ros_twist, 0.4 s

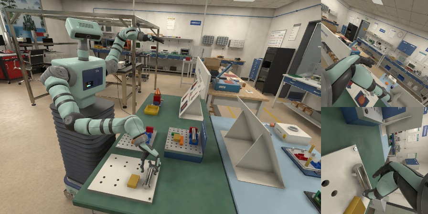R 688 -376 51, 9 -52 -85, 98 18 0, 27, tips 13 11 105, 13 65 106, 5 37 62. L 446 271 534, 88 -37 -28, -39 -92 0, 81, tips 13 10 103, 18 -89 104, 3 -89 105. Base. Camera 858 -808 548, -29 87 -41, 94 34 7

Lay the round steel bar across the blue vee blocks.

right_twist: {linear: {x: -0.001, y: 0.002, z: -0.047}, angular: {x: 0.00, y: 0.00, z: 0.00}}
right_gripper: {position: 0.016}
right_thumb: {thumb_x: 0.000, thumb_y: 0.015, thumb_z: 0.000}
right_index: {index_x: 0.000, index_y: -0.020, index_z: 0.000}
right_middle: {middle_x: 0.000, middle_y: 0.000, middle_z: 0.000}
left_twist: {linear: {x: 0.000, y: 0.000, z: 0.000}, angular: {x: 0.00, y: 0.00, z: 0.00}}
left_gripper: {position: 0.081}
left_thumb: {thumb_x: 0.000, thumb_y: 0.000, thumb_z: 0.000}
left_index: {index_x: 0.000, index_y: 0.000, index_z: 0.000}
left_middle: {middle_x: 0.000, middle_y: 0.000, middle_z: 0.000}
cmd_vel: {linear: {x: 0.000, y: 0.000}, angular: {z: 0.000}}
